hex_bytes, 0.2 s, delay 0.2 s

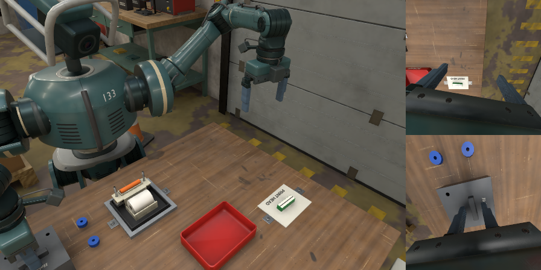R -346 525 307, 0 100 1, 68 1 -74, 34. L 167 378 677, 0 100 0, 87 0 49, 110. Base. Camera 586, 0 59 81, 100 0 0

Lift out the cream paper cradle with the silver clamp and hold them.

9F57D77857FC7FC48A60F800800800800800800000800800800
